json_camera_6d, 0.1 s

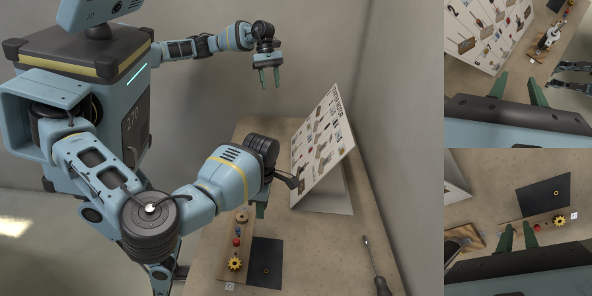R 109 174 765, 9 82 57, -26 57 -78, 22. L 190 -244 1066, 16 99 7, -98 16 -7, 43. Base. Camera 695, -9 -82 -57
{"right": {"position": [0.109, 0.174, 0.765], "rotation": [0.961, 0.083, -0.265, -0.264, 0.570, -0.778], "gripper": 0.022}, "left": {"position": [0.190, -0.244, 1.066], "rotation": [0.079, 0.060, -0.995, -0.984, 0.161, -0.069], "gripper": 0.043}, "base": [0.000, 0.000, 0.000]}

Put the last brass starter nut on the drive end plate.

{"right": {"position": [0.110, 0.217, 0.734], "rotation": [0.995, -0.037, -0.098, -0.059, 0.575, -0.816], "gripper": 0.022}, "left": {"position": [0.190, -0.244, 1.066], "rotation": [0.079, 0.061, -0.995, -0.984, 0.161, -0.069], "gripper": 0.043}, "base": [0.000, 0.000, 0.000]}
